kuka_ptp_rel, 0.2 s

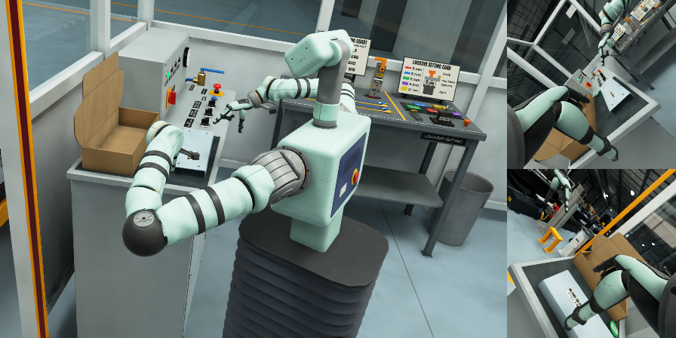R joints 41 90 -31 135 91 -42 28, 414 -193 1074, 21 22 -95, 66 68 31, 61, tips 13 -11 103, 13 89 104, 5 37 62. L joints 38 71 -23 135 95 -55 21, 399 126 1078, 20 -33 -92, -48 79 -39, 61, tips 13 11 103, 13 -89 104, 5 -37 62. Torso joints 274. Base. Camera -282 1076 1676, 36 -81 -46, -87 -48 15

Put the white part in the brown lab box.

R: PTP_REL {A1 0.11, A2 -0.11, A3 -0.05, A4 -0.01, A5 -0.06, A6 -0.14, A7 0.13}
R: GRIP(61.0)
L: PTP_REL {A1 -0.08, A2 0.03, A3 0.05, A4 -0.05, A5 0.08, A6 0.06, A7 -0.14}
SET_base({forward 21.1, left -60.4, turn_left 4.04})
